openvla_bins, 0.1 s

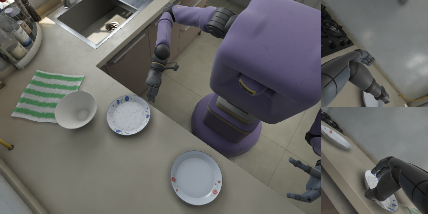R -31 -50 884, -14 81 57, -30 51 -81, 44, tips 16 10 105, 26 70 107, 7 70 107. L 404 216 581, -98 -21 8, 22 -91 34, 83, tips 17 11 104, 26 -92 107, 7 -92 107. Camera 846, -3 -44 -90

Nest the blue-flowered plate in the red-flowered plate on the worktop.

121 123 130 128 129 130 136 128 128 128 128 128 128 128 128 128 128 128 128 128 128 128 255 128 128 128 128 128 128 128 128 128
